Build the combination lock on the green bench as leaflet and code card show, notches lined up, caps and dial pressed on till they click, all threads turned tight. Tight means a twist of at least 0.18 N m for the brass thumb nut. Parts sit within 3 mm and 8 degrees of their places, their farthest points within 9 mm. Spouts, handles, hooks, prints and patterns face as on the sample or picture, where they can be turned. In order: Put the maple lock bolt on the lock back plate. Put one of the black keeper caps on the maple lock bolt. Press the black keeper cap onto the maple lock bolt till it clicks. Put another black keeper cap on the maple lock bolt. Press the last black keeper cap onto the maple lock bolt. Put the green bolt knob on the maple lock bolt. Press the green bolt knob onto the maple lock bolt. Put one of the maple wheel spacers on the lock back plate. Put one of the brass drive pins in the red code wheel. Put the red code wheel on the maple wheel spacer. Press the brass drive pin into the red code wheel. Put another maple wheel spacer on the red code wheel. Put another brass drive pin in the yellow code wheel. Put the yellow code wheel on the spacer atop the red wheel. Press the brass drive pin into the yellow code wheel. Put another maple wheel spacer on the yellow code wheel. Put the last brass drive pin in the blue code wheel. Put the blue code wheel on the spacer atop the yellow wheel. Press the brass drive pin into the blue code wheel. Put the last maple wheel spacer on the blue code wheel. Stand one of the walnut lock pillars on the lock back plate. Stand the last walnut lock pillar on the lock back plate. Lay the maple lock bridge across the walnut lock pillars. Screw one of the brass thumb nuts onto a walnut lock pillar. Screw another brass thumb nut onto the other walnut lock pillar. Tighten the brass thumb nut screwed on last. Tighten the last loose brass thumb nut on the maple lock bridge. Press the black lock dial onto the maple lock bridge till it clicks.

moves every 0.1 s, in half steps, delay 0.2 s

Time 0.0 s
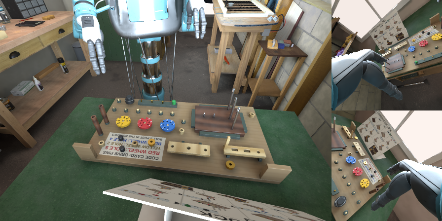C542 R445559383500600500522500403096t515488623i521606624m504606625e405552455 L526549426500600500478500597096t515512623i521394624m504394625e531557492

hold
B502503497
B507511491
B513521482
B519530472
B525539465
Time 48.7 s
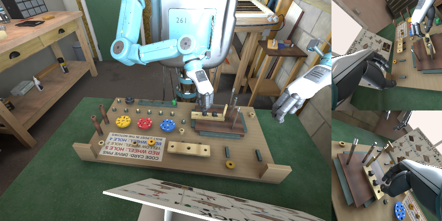C542 R530600373501600498535498406011t516536622i523562624m506562624e454568423 L581578334500600500590500544042t515482625i524425626m506425625e640512401

R432518560498506500500
R441518553498504500500
R451518542498504500500
R463516532
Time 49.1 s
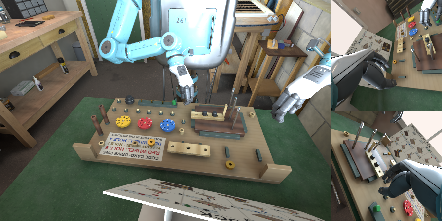C542 R515603387502600495531495405025t515527625i524567625m506567625e438571434 L581578334500600500590500544042t515482625i524425626m506425625e640512401

R474514524500502500500
R486512513
R495508503
R500506500
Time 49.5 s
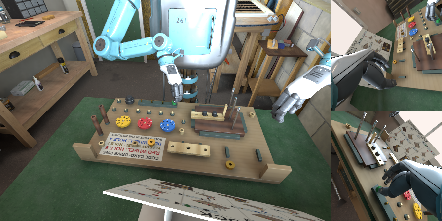C542 R507606394502600494529494404026t515527625i524567625m506567625e430571443 L581578334500600500590500544042t515482625i524425626m506425625e640512401

hold
hold
hold
R500510498
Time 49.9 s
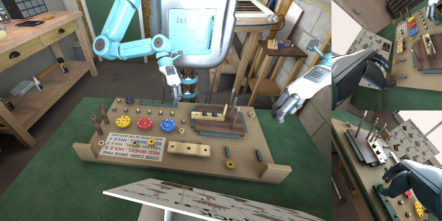C542 R506607395502600494529494404026t515527625i524567625m506567625e429571444 L581578334500600500590500544042t515482625i524425626m506425625e640512401

R500522498
R498524500
R498520500
R500512500
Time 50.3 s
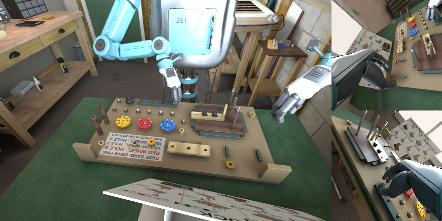C542 R506610394502600494529494404026t515527625i524567625m506567625e429571445 L581578334500600500590500544042t515482625i524425626m506425625e640512401

hold
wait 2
Rt500506500i500495500m500495500
Ri500490500
Rt500506500i500495500m500495500
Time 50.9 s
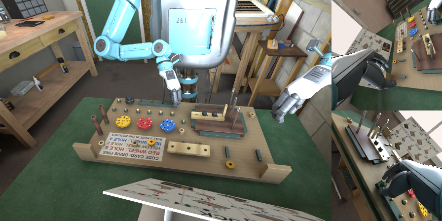C542 R506612394502600494529494404026t515527625i524567625m506567625e429572446 L580578334500600500590500544042t515482625i524425626m506425625e640512401

Rt500505500i500495500m500495500
Rt500502500i500499500m500497500
Rt501508498i499495499m500496499
Rt502518493i498490497m500493496
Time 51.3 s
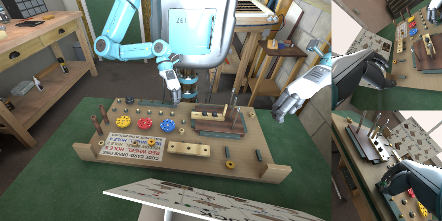C542 R506612394502600494529494404013t515533625i524560625m506561625e429572446 L581578334500600500590500544042t515482625i524425626m506425625e640512401

Rt503525489i497487495m499489494
R500496500t502522491i498489496m499491495
R500488500i498488496m499491496
R500480498t502520492
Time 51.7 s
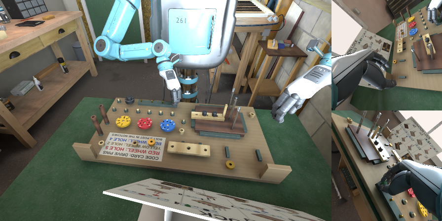C542 R506612395502600494529494404008t515536624i524558625m507559625e429572446 L581578334500600500590500544042t515482625i524425626m506425625e640512401

R502476498t502519493e498492488
R507474493t501517493i497491496e505494483
R515472485500502500500t501516494m500492496e516498476
R527474472500504500500t501514495i498492497m500493497e532502465
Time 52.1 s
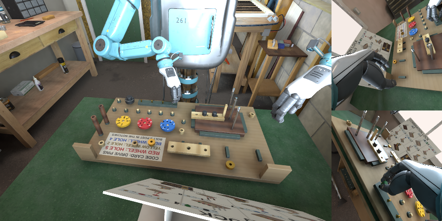C542 R506609394502600494529494404005t516537623i524556625m505559624e429571445 L581578334500600500590500544042t515482625i524425626m506425625e640512401

R541478459500506500500
R553484449500506500500
R559490439498506500500t500513495
R558496442498506500500
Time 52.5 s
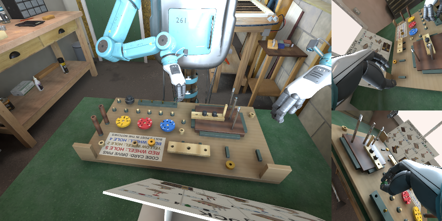C542 R511604390502600494527494404006t515537624i524557625m505559624e436571438 L580578334500600500590500544042t515482625i524425626m506425625e640512401

R551502449500506500500i498493497
R541504459500506500500
R531508469i498492497
R518508480t501515495
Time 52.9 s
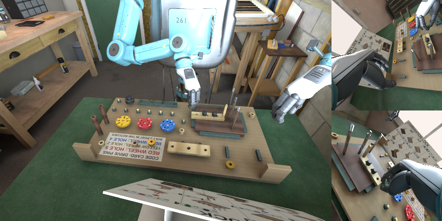C542 R524602377501600494522494403006t515537623i524557625m505559624e450572429 L581578334500600500590500544042t515482625i524425626m506425625e640512401

R507508493t501516494i498491497m500492497
R502506500
Re496498499
R500502500
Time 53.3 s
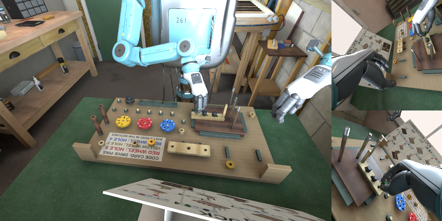C542 R528604372501600494520494402006t515537624i524557625m505559624e456571426 L581578334500600500590500544042t515482625i524425626m506425625e640512401

Rt500514495i498492497m501493497
hold
hold
R499504504493502495500t500513496m500494497
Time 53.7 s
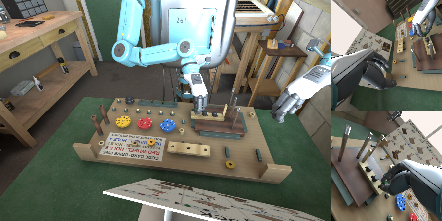C542 R528605372501600494520494402006t515537624i524557625m505559625e455571426 L581578334500600500590500544042t515482625i524425626m506425625e640512401

R499508506487502494500t500512496i498493497
R499506506491500496500
Ri499495498
R500506500
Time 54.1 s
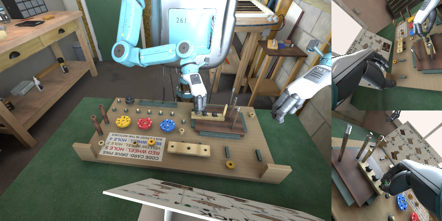C542 R528605373503599489519489403006t514536624i524556625m507560625e454572428 L581578334500600500590500544042t515482625i524425626m506425625e640512401

R500510500
R500508500t502513496i498495498m499492497
hold
hold
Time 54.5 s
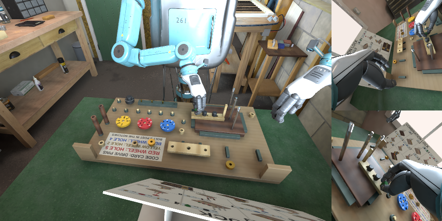C542 R528607373504599488520488403006t514536624i524555625m506560625e453573429 L581578334500600500590500544042t515482625i524425626m506425625e640512401

Rt501507498i500497499m500496498
Rt499500500i501500500m501500500
Rt500499500i500501500m501501500
Rt500498500i500502500m500502500
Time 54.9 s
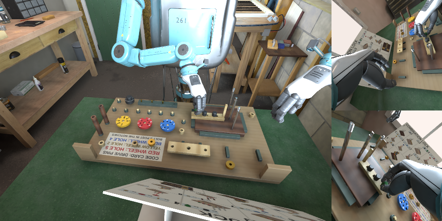C542 R528607373504599488520487403006t514536624i523556625m506560625e453573429 L581578334500600500590500544042t515482625i524425626m506425625e640512401

Rt500498500i500502500m500502500
Rt500498500i500503500m500503500
Rt501493500i500509500m500507500
Rm500505500
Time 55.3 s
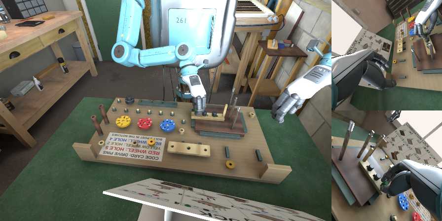C542 R528607373504599488520488403011t514534624i524558625m506562625e453573429 L581578334500600500590500544042t515482625i524425626m506425625e640512401

R500500500m500503500
hold
R500492500
R500474500
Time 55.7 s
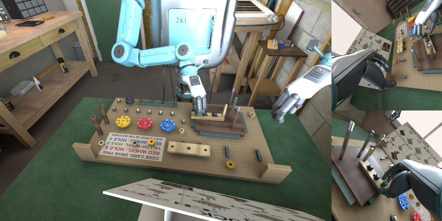C542 R528607373504599488520488403024t514528624i524566625m506568625e453573429 L580578334500600500590500544042t515482625i524425626m506425625e640512401

R502466491504500501500
R506474476511500504500
R506488468515500505500
R504502471515500505500
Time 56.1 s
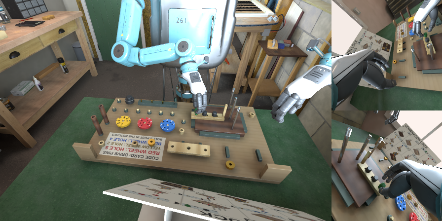C542 R528604373504599488519488403025t515527624i524567625m506567625e454572428 L580578334500600500590500544042t515482625i524425626m506425625e640512401

R502508481511500504500
R502512491
R500512498t501499500e498498498
R498516500500500500500
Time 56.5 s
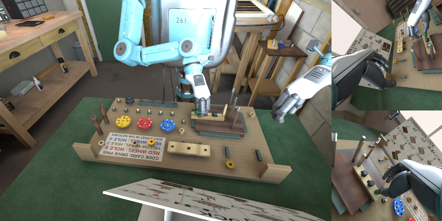C542 R529602367500600499520499402025t515527624i524567625m506568625e459569423 L581578334500600500590500544042t515482625i524425626m506425625e640512401

R498522500
R498524500i500500501
R498524500t500499501
R496524501
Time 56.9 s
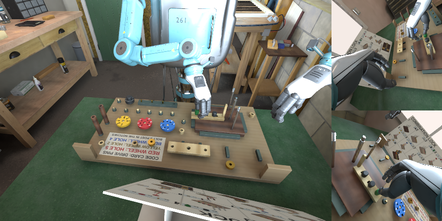C542 R530603367501600500520500402026t515527624i524567625m506568625e459568422 L580578335500600500590500544042t515482625i524425626m506425625e640512401

R496524503
hold
Rt501498501
hold
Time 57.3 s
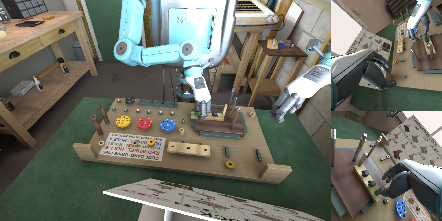C542 R530604367501600500520500402025t514527624i524567626m506567625e459569422 L580578335500600500590500544042t515482625i524425626m506425625e640512401

Rt502498502
R496516501t502496502i500502500m500501501
R496504501m500501500
R489498496498500500500t502495501m500501500
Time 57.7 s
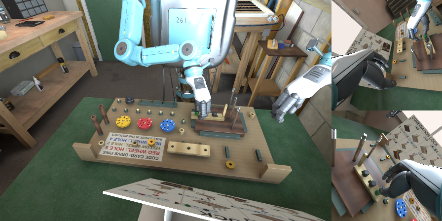C542 R530604367501600500520500402025t514527624i524567626m506568625e459569422 L580578335500600500590500544042t515482625i524425626m506425625e640512401

R475492487496498499500
R460498473494494499500t500497500
R448512465494492499500t499501499
R446526462493492497500
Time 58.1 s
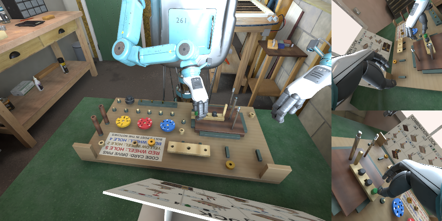C542 R527604365500600500521500402030t517523626i524569626m506569625e457568422 L581578334500600500590500544042t515482625i524425626m506425625e640512401

R450530465493494497500t499502499
R460526473496494499500
R469522480
R481518487498498500500
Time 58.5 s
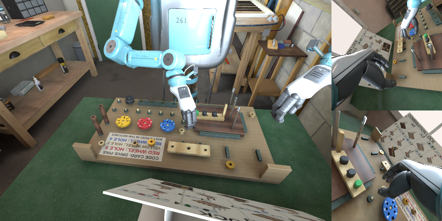C542 R515608357502600495526495404029t516524625i524569626m506569625e448567425 L580578334500600500590500544042t515482625i524425626m506425625e640512401

R493512495
R500506500
hold
hold
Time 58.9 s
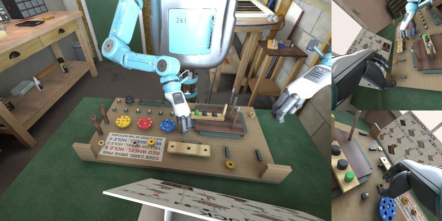C542 R512612355502600494528494404029t516525624i524569626m506569625e446567426 L581578334500600500590500544042t515482625i524425626m506425625e640512401

hold
R502510500e498498498
R502520500500498500500
R500522498
R500518500
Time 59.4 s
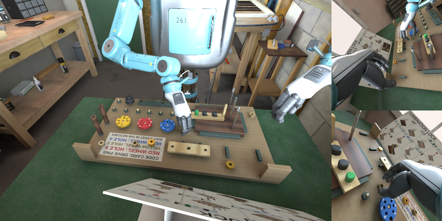C542 R512612355502600494528494404029t516525624i524569626m506569625e446567425 L580578334500600500590500544042t515482625i524425626m506425625e640512401

R500510500
hold
hold
Rt499505500i500494500m500495500
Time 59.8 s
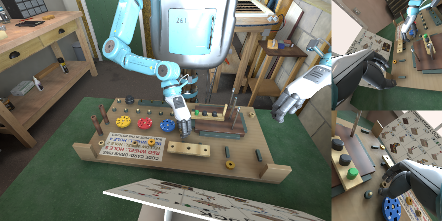C542 R512616355502600494529494404029t516525624i524569626m506569625e446568426 L580578334500600500590500544042t515482625i524425626m506425625e640512401

Rt499510500
Rt499508500i500493500m500495500
Ri500494500m500495500
Rt500505500m500495500
Rt501510497i499495498m500496498
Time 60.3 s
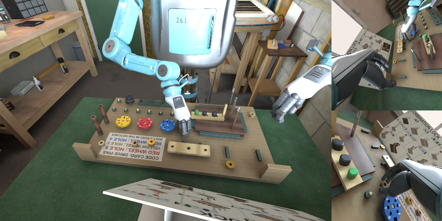C542 R512616355502600494529494404019t515530625i524563626m506564625e446568426 L581578334500600500590500544042t515482625i524425626m506425625e640512401

Rt502520494i498491497m500493497
Rt502523492i498490496m499491496
R502494500t501516495i498493498m500493497
R504480501t501516494i498493497
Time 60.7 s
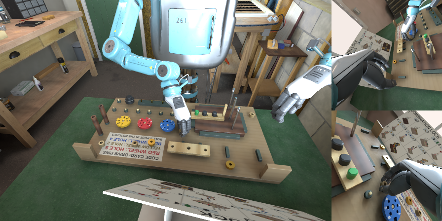C542 R512616355502600494529494404012t515533624i524559625m506561625e446568426 L581578334500600500590500544042t515482625i524425626m506425625e640512401

R515466503t501510497i499495498m500495498
R528454507500498498500t501509497
R545446511i500496499
R560442517500496500500
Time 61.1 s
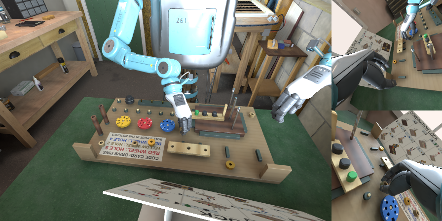C542 R513613355502600494529494404011t515534624i523559625m507561625e446567425 L580578334500600500590500544042t515482625i524425626m506425625e640512401

R571440518t501510497
R577438519500496502500i499495498e553480467
R582440522500496500500
R582444522500496500500
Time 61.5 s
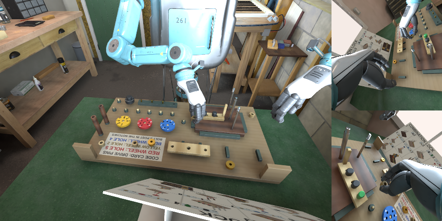C542 R525600358503600494531493405012t515533624i524559625m506561625e453565421 L581578334500600500590500544042t515482625i524425626m506425625e640512401

R584448522500496500500e566476475
R584452522500494500500t500511497e560456466
R578460521e549442460
R567470519500496500500t501512496m500494497e542440465
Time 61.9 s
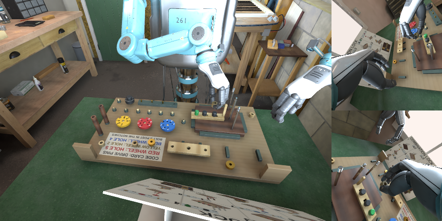C542 R541589362502600494533493406011t515533624i524558625m506561625e467561414 L580578334500600500590500544042t515482625i524425626m506425625e640512401

R554484514m500492497e534450475
R539500511t500511496m500491496e523464483
R522510506t500513495i499498499m499489495e512476489
R511510502t499514495i499497499m499488494e503484493
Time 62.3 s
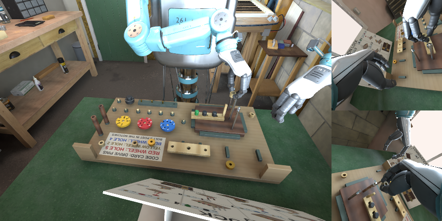C542 R556582366502600494536493407008t516535624i524555624m506562625e476549407 L581578334500600500590500544042t515482625i524425626m506425625e640512401

R502506500t499515495m499487494e497488495
R500504500t499516494i499497499e495488495
Rm500487494e495490495
hold
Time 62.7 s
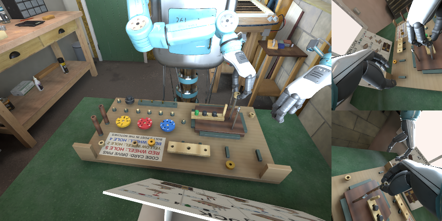C542 R561583368502600494536494407007t516536623i523554623m506562625e478545405 L581578334500600500590500544042t515482625i524425626m506425625e640512401

Rt499515494
hold
Rt498515495i500499500m499488495
R500502500500494502500m499487494
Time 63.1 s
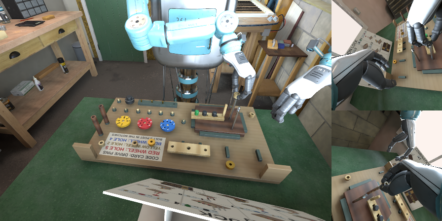C542 R561584368503600494536493407007t516536623i523554623m506562625e478543405 L580578334500600500590500544042t515482625i524425626m506425625e640512401

R502502502501486506500e494476491
R503502504502480508500t498513495m500489495
R503502504502478508500t497512496i500499500m500490496e496476491
R503502504502478508500t497510496i501500500m501491496
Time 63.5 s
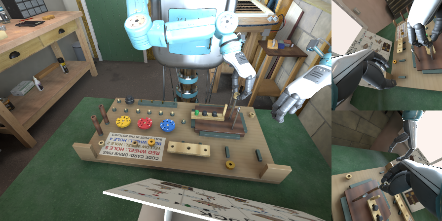C542 R561584368501600494541495409007t516537624i523555624m505562625e477542404 L581578334500600500590500544042t515482625i524425626m506425625e640512401

R503500504502478508500
R503502504501482506500t497509497i500501500
Rt498509497m499489495
R502504502497498507500t499510497m499488495
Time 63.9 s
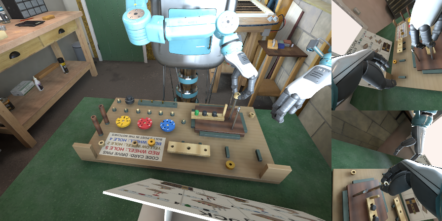C542 R561584368496600495554498416008t515536624i524555624m506563625e477538402 L580578334500600500590500544042t515482625i524425626m506425625e640512401

R504510501494500513500i500499500
R507514503493500518500t500512496i499495499m499488495e532502506 L500500500
R507516503493500518500t500513496
R502514502494500511500t500512496
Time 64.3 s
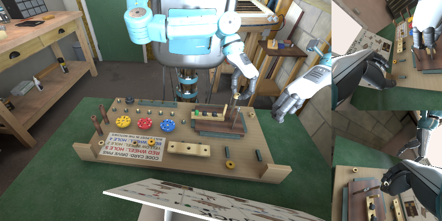C542 R561586369490599493559500419009t514535624i524556624m506563625e479537402 L580578334500600500590500544042t515482625i524425626m506425625e640512401

R500508500497500505500t500511496i500500499m500490496
R498504500500500500500t500510497i500501500m501491496
R496502499503500495500t500509497i500502500
R495502497504500489500t500510497i499500500m500489495
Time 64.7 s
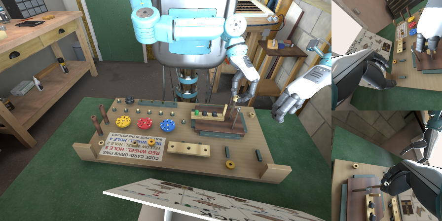C542 R562588369482598490559502419007t514535624i523552624m505562625e483538403 L580578334500600500590500544042t515482625i524425626m506425625e640512401

R495504497507500482500t500511497i500499500m499488495
R496510499507500482500
R498520498506500489500t500512496
R500534500t500511497m500490496
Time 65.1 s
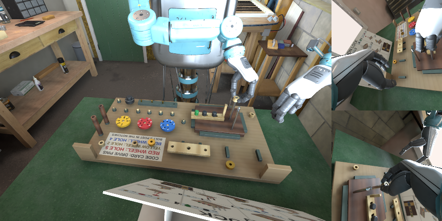C542 R561589369489599492559501419008t514535624i523553624m506563625e480539403 L580578334500600500590500544042t515482625i524425626m506425625e640512401

R500550500t500510497i500501500m500491496
R498558500t500508497
R500560500t501507498i500502501m499492497
R500552500
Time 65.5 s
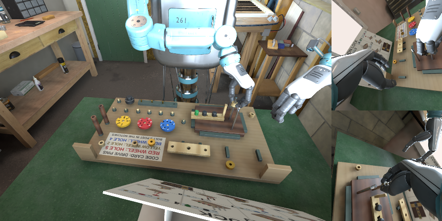C542 R561596369494600495559500419008t514535624i523553624m506562625e478544405 L580578334500600500590500544042t515482625i524425626m506425625e640512401

R500538502t500508498i499500500m499490496
R500522502m500490496
R500510500m500491496
Rm500492497
